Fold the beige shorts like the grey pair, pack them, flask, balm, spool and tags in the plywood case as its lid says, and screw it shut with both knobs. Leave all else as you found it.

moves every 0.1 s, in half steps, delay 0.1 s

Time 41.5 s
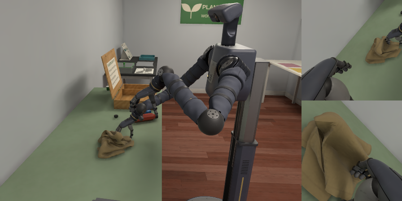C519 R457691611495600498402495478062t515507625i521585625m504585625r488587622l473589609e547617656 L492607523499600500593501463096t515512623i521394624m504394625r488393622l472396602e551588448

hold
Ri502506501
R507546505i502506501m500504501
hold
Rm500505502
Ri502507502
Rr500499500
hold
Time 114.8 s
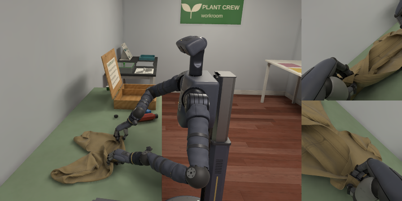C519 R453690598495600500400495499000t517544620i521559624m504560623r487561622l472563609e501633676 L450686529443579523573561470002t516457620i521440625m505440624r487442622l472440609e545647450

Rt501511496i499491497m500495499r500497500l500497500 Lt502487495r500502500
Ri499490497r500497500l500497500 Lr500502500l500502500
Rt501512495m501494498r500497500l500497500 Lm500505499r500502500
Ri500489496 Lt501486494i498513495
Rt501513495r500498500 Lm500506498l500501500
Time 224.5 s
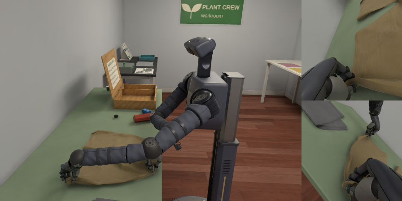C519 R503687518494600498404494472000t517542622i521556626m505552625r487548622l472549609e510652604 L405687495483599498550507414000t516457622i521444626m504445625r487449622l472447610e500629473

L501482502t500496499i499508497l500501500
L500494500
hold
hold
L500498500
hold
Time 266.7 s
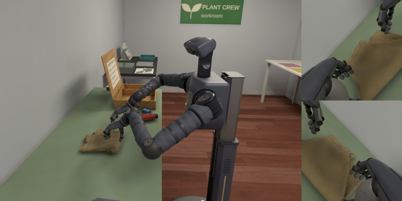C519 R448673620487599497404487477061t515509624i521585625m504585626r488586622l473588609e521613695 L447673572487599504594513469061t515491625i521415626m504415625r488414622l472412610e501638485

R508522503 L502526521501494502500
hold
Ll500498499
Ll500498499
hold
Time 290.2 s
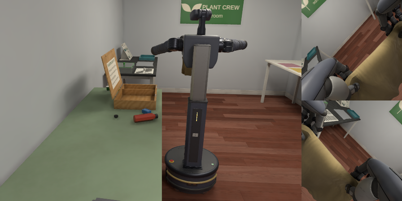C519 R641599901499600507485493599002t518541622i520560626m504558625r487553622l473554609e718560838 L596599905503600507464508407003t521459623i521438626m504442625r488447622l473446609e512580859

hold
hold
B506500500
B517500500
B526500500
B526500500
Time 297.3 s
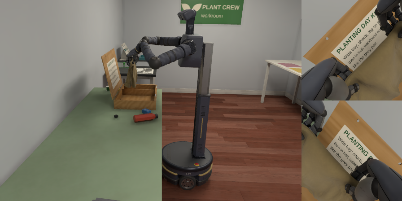C519 R459599818493600499402493480002t519542622i520560626m504557625r487553622l473554609e518560899 L457600773493600503595508469003t520459623i520439626m503442626r487447622l473447609e507580691

hold
hold
R499500498 L497498499
R487502497 L487502497
R473506496 L475506495
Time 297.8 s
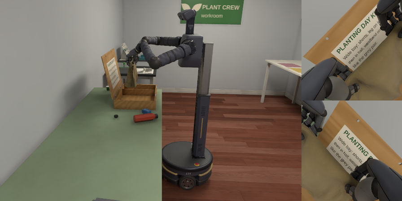C519 R458600818493600499402493480002t519542622i520560626m504557625r487553622l473554609e517560898 L456600773493600503595508469003t520459623i520439626m503442626r487447622l473447609e507580691

R463510494500498500500 L464508491500498500500
R456512493 L457510490
R454514494500498500500 L455514491498498501500
R454518494 L456520493498498501500
R460526496 L462526495
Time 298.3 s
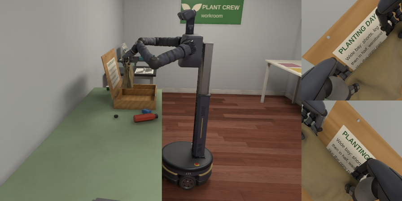C519 R448603816494600498403494478002t519542622i520560626m504557625r487553622l473554609e513563893 L446603771493600502595507470003t520459623i520439626m503442626r487447622l473447609e506581693

R466534499 L466534495500498500500
R473542500 L471540497
R476546501e495516489 L477546498
R479550502 L481550498
R483550502 L482550500e504516504
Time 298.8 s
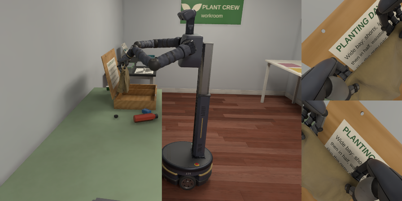C519 R439614816494600499403494478002t519542622i520560626m504557625r487553622l473554609e511568889 L438614771494600502595506471003t520459623i520439626m503442626r487447622l473447609e506586696

R487552500 L486552498
R489552501 L488552499
R492550502 L491550500
R492548502 L493546499
R494542501 L496542500
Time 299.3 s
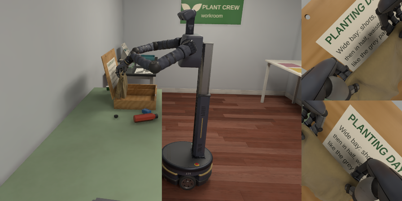C519 R436627816494600498403493478002t519542622i520560626m504557625r487553622l473554609e511574887 L434627771494600502595507471003t520459623i520439626m503442626r487447622l473447609e508591697

R496534502 L497536499
R498520501 L499518498
hold
R501498502
hold
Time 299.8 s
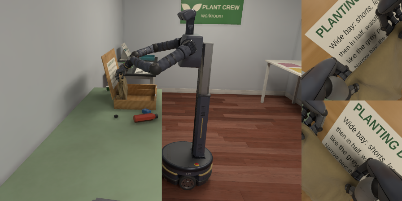C519 R435634816493600498403493478002t519542622i520560626m504557625r487553622l473554609e511577886 L433633771494600502595507471003t520459623i520439626m503442626r487447622l473447609e509593698

R501498502500498500500
L499500498
hold
hold
hold
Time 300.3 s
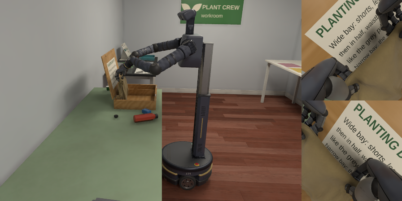C519 R435633816494600498403493477002t519542622i520560626m504557625r487553622l473554609e511577886 L433633771493600502595507471003t520459623i520439626m503442626r487447622l473447609e509593698

hold
hold
hold
hold
hold
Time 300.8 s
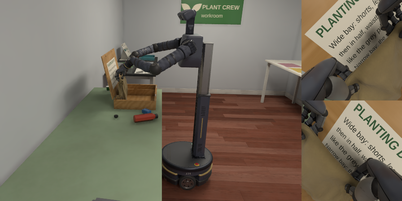C519 R435633816494600498403493477002t519542622i520560626m504557625r487553622l473554609e511577886 L433633771493600502595507471003t520459623i520439626m503442626r487447622l473447609e509593698

hold
R538526501 L538526499
R574554501e526526529 L575554498
R596562499e532532533 L597562496
R597552498e532532529 L598552495
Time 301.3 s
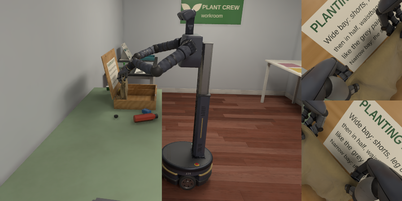C519 R444641816494600498403493477002t519542622i520560626m504557625r487553622l473554609e516582890 L443641771493600502595507471003t520459623i520439626m503442626r487447622l473447609e515598693

R593554498 L592554496
R580558500 L580556498e539524476
R561552501 L562552498
R545540500 L546540497
R525522501 L526522498
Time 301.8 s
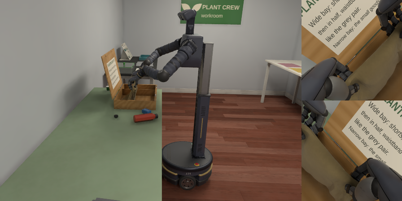C519 R465655815493600498403493477002t519542622i520560626m504557625r487553622l473554609e523591895 L464655770493600502595507471003t520459623i520439626m503442626r487447622l473447609e525605687

hold
L500500500
hold
hold
hold
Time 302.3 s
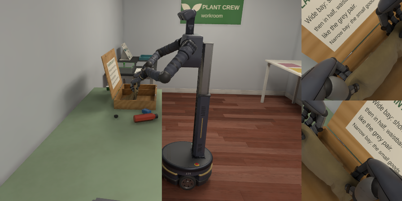C519 R467657815494600498403493477002t519542622i520560626m504557625r487553622l473554609e524591895 L466657770493600502595507471003t520459623i520439626m503442626r487447622l473447609e525605687

R509508500 L510508497
R520520499501500502500 L520520499
R530530501499500503500 L529528499501500502500
R532532502 L533532499
R534536501499500503500e516520501 L537538497499500503500
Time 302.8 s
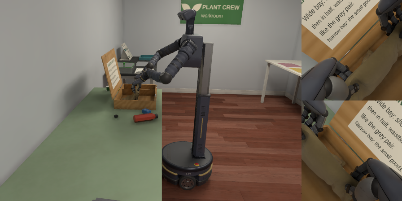C519 R472661814492600498403492477002t519542622i520560626m504557625r487553622l473554609e527595895 L470661769493600503595508471003t520459623i520439626m503442626r487447622l473447609e529608686

R536540500e516522501 L537540497500500504500
R538542499500500504500e521526501 L537542497
R538542499 L537542497502500504500
R537542502500500504500 L537542497500500504500
R536542500 L537544497500500504500
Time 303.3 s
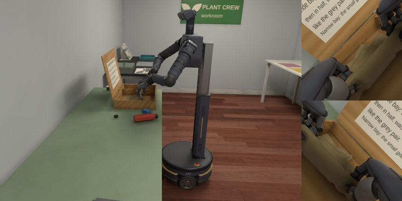C519 R481672814489599498403489477002t519542622i520560626m504557625r487553622l473554609e533602895 L480672769490599503595511470003t520459623i520439626m503442626r487447622l473447609e537613685

R532542502499500503500 L535542498502498504500
R530540501499500503500 L530540498502498504500e522514500
R525536501499502503500 L524536499
R521530501 L520530499
R512518501 L513518498500500500500
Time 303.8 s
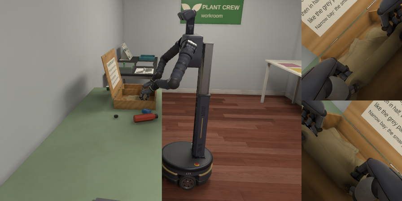C519 R489682814487599497403486478002t519542622i520560626m504557625r487553622l473554609e538609894 L487682769487599504595514471003t520459623i520439626m503442626r487447622l473447609e543617685

hold
hold
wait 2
Rt499516494i500486495m500494498r501500500l499502500 Lt498482492i500516495m501507497r500500499l499498500
Rt497504499i501493498m500498499r500504500l499505500 Lt496495497i500508497m501502498r500496499l499495500
Rt496494502i501499499m500502500r500507500l500506500 Lt495505501i500503499m501499500r500493499l500494500
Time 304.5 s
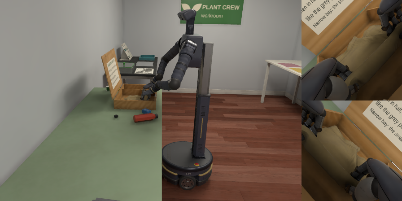C519 R490684814487599497403486478003t519541623i520560626m504558625r487554622l472556609e539609894 L488684769487599504595514471004t520460624i521439626m504442626r487446622l472445609e544617685

Rt496493502m500502500l500506500 Lt495506501i500502499m500498500l500494500
Rt496494501l500504500 Lt494505501m500499500l500495500
Rt497494501i500501500m500503500r500504500l500505500 Lt495504500i500500499m500498500r500497500l500495500
Rt498492500i500506500m500506500r500506500l500506500 Lt496507499i500495499m500494499r500494500l500493500
Rt499492500m500505500 Lm500494499
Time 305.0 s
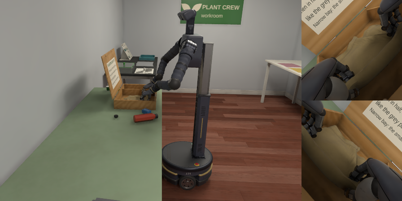C519 R490684814487599497403486478017t514530625i521561625m504562625r487562622l472564609e539609894 L488684769487599504595514471017t514470625i521438625m504438625r487438621l472436609e544617685

Rt500497499i500504500 Lt499505499i500495499
Rt501500500i500502500m500502500r500502500l500503500 Lt500505499i500496500m500497500r500497500l500497500
Rt501498500i500505500m500505500r500505500l500506500 Lt500507499i500495500m500496500r500495500l500495500
Lt501506500i500496501
Lt501501500
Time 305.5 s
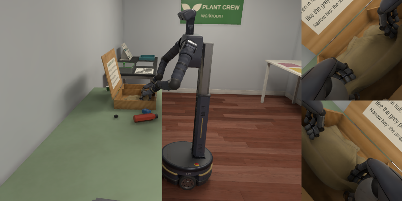C519 R490684814487599497403486478029t515525625i521569625m504569625r487569622l472571609e539609894 L488684769487599504595514471034t513480623i521431625m504431625r487431621l472429609e544617685

Ri500501500 Lr500501500l500501500
Lt502493499i500502499m500501500r500505500l500505500
Lt502488499i500505499m500503500
Lt502486498i499507499
Lm500503499
Lt500495499m500503499r500503500l500503500
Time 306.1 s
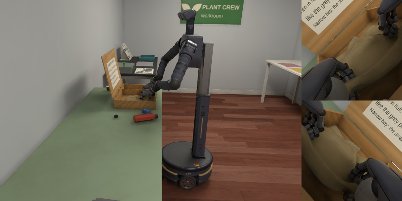C519 R490684814487599497403486478031t515524625i521570625m504570625r487570622l472572609e539609894 L488684769487599504595514471019t516468623i521435625m504433625r487435621l472433609e544617685

Lt499500501i500501500m500503500r500504500l500504500
Lt499503501m500502501
Lr500503500
Lm500501500l500502500
Lt500501501r500502500
R500498500t500499500i500501500m500501500r500501500l500501500e494494501 L502498499
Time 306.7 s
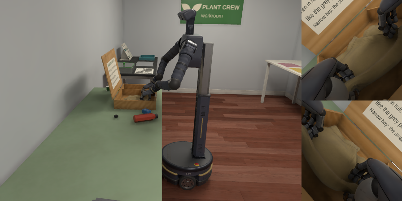C519 R490684814487599497403486478031t515524625i521570625m504570625r487570622l472572609e539609894 L488684769487599504595514471019t515470623i521436625m504435625r487439621l472438609e544617685

R504482500501498497500e491486505 L504482500499500498500t500502500i500498500m500499500r500499500l500498500
R509462500502498495500t500498500i500502500m500502500r500502500l500502500e490480512 L509464500497500495500t500503500i500497501m500497500r500494500l500494500
R507446501502500495500i500501500e489476514 L509448500498500492500t500506500i500493501m500493500r501490500l500490500
R506438504502500495500t500498500i500502500m500502500r500502500l500502500e488472515 L508438498499500494500t500504500i500496500m500496500
R502432508502500495500e488466520 L505432493497502495500t500506500i500494500m500495500r500492500l501492500
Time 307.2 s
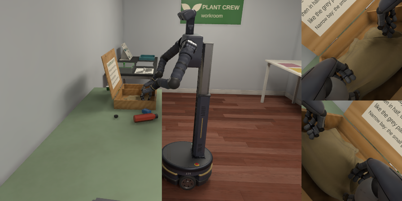C519 R492675814490599498403490478035t515522625i521572625m504572626r487572622l472574609e536604897 L490675769491599503595510471029t515475624i521432626m504431625r487433621l472431609e541614683

R496432515502500495500t500497500i500502500m500503500r500503500l500502500e489462523 L504432485497502495500t500503500i500497500m500498500r500496500l501496500
R491436527t501497500i500503500m500503500r500503500l500503500e497456530 L502436477498506496500t500506500i500494500m500495500r500494500l500494500
R486442539 L502442468499512498500t500503500i500497500m500497500r500497500l500497500
R482448549t500495500i500505500m500504500r500504500l500505500 L500446460499516498500t500506500i500494500m500494500r500494500l500494500
R481450555t500497500i500502500m500502500r500502500l500502500 L500450455500516496500t500503500i500497500m500497500r500497500l500497500
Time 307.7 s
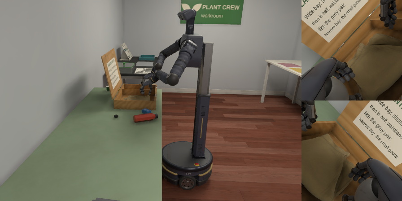C519 R490658821493600498403493477042t515519625i521575625m504575626r487576622l472578609e537592906 L491658762493600502593507465041t515481624i521425625m504425625r488425621l472423609e540603673

R479450556t500494500i500505500m500506500r500506500l500506500 L501450453500514496500t500506500i500494500m500494500r500494500l500494500
R479450556t500498500i500502500m500502500r500502500l500502500 L500450451499514498500t500503500i500497500m500497500r500497500l500497500
R481452555t500494500i500506500m500506500r501506500l501504500 L500452455499516498500t500506500i500494500m500494500r500494500l500496500
R481456552t500498500i500502500m500502500r501502500 L501456457499514498500t500503500i500498500m500497500r500498500
R482462545t500495500i500505500m500505500r500505500l501504500 L501460462499512498500t500505500i500495500m500495500r500495500l500495500
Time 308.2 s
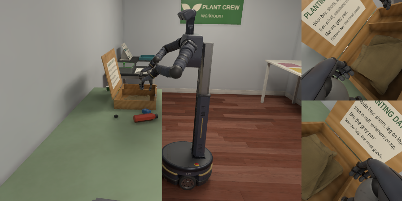C519 R484645836493600499403493477054t515512625i521581625m504582626r487582622l472584609e544580916 L491645750496600502587504452055t515488624i521418625m504418625r488418621l472416609e545586661

R485468537l500504500 L500468469500508500500
R491480522 L500480482500504500500
hold
hold
hold
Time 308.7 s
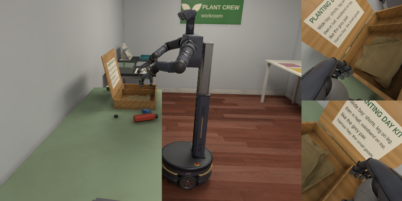C519 R482639843493600498403493477061t515509625i521585625m504585626r487586622l473588609e547576919 L491639745496600502585504447062t515492624i521415625m504415625r488414621l472412609e548580658

hold
R501488524t500499500i500501500m500501500r500501500 L499492480500504500500t500501500i500499500m500499500r500499500l500499500
R502476548500498500500l500501500 L500484460499510503500t500503500i500497500m500497500r500497500l500497499
R503468568498494501500 L501476444499516507500
R505464576499492503500t500498500i500501500m500501500r500501500 L502472438497518508500t500503500i500497500m500497500r500497500l500498499
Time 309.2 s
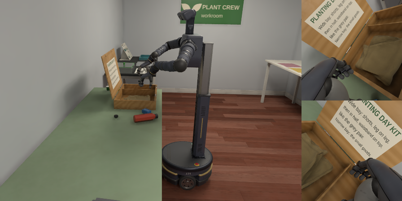C519 R482636849493600498403493476063t515508625i521586625m504586626r487586622l472589609e555571923 L491637739495600501582505443065t515493624i521413625m504413625r488412621l472410609e553572655

R505460585499492503500i500501500 L501468430497520508500t500503500i500498500m500498500r500498500l500497499
R502458589499492503500i500502500m500502500r500502500l500501500 L500468428497522508500t500504500i500497500m500497500r500497500l500495498
R501458591499494503500 L498470425497520508500m500497500
R501458591500494500500t500499500 L498470425497520508500t500503500i500497500m500497500r500497500l500496498
R503456590500492500500 L500470424497522508500t500503500i500497500m500497500r500497500
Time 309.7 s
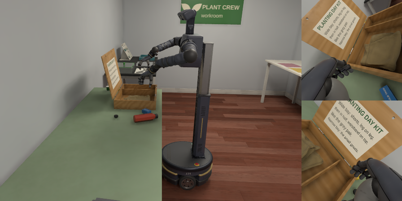C519 R483626872491600497405490470066t515506625i521588625m504588626r487588622l473589609e575560928 L490629720488599501569509429074t515498624i521409625m504409625r487408621l473409609e569556651

R505456589499492503500t500498500i500501500m500501500r500501500l500502499 L501472426497522508500t500503500i500497500m500497500r500497500l499495498
R507458590499490503500 L501476426497520508500e539472503
R507458590499490503500i500502500m500502500r500502500l500503499 L502478425498520510500t500503500i500497500m500497500r500497500l499494498e538484503
R508456588499490503500e538494499 L502478423501522511500
R508456588499488503500t500498500e529498499 L502480423501522511500t500503500i500497500m500497500r500497500l499495498
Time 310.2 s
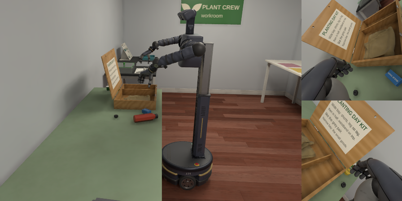C519 R485614897489599495408488462069t515505625i521589625m504589626r487590622l473589609e589556928 L490622700480598502554513417082t515502624i521405625m504405625r487404622l473405607e580549651

R508458583500488500500i500501500m500501500e518500500 L502482428501522511500
R507460577500490500500r500501500l500501500e509500500 L501484435498520510500t500502500i500498500m500498500r500498500
R507468568498492501500 L500486442499516507500
R504474556499494503500 L501490453500512504500
R503484532 L502494472499508503500
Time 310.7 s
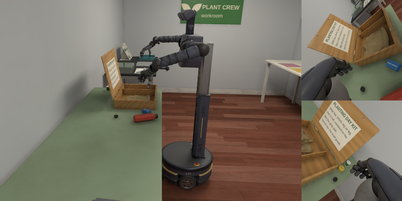C519 R487604917488599493412486455072t515503625i521590625m504590626r487591622l473591608e591556927 L490617682472596507537517409088t515505624i521401625m504402625r487401622l472401605e583549651

R501494511 L500498491
L499500498
hold
hold
hold
R500502500 L500502500
